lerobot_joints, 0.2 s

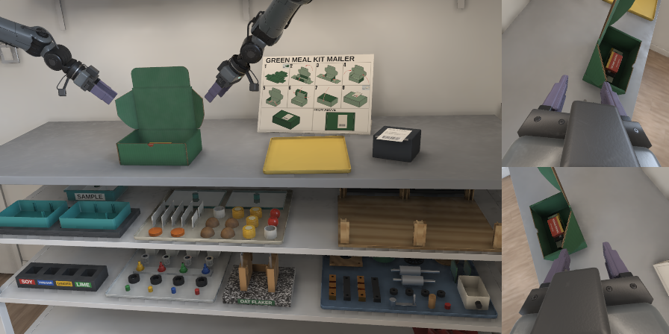R joints 8 55 -45 97 -39 3 22, 368 -200 200, 19 68 -70, 96 -27 0, 64. L joints 12 54 -50 97 -38 1 24, 372 174 200, 18 -69 -70, -97 -25 0, 64. Torso joints 783. Base. Camera -1118 -590 534, 91 18 -36, 16 -98 -6
{"right_j1.pos": 8.0, "right_j2.pos": 55.1, "right_j3.pos": -45.3, "right_j4.pos": 97.1, "right_j5.pos": -38.8, "right_j6.pos": 2.9, "right_j7.pos": 21.9, "right_grip.pos": 69, "left_j1.pos": 12.0, "left_j2.pos": 53.6, "left_j3.pos": -50.3, "left_j4.pos": 97.5, "left_j5.pos": -37.5, "left_j6.pos": 1.1, "left_j7.pos": 23.6, "left_grip.pos": 68, "t1.pos": 783.0, "forward.pos": 0.0, "left.pos": 0.0, "turn_left.pos": 0.0}

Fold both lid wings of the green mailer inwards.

{"right_j1.pos": 17.0, "right_j2.pos": 51.1, "right_j3.pos": -49.6, "right_j4.pos": 87.8, "right_j5.pos": -48.2, "right_j6.pos": 7.5, "right_j7.pos": 14.4, "right_grip.pos": 69, "left_j1.pos": 20.2, "left_j2.pos": 49.5, "left_j3.pos": -54.1, "left_j4.pos": 88.4, "left_j5.pos": -46.4, "left_j6.pos": 6.0, "left_j7.pos": 16.4, "left_grip.pos": 68, "t1.pos": 783.0, "forward.pos": 0.0, "left.pos": -0.1, "turn_left.pos": 0.0}
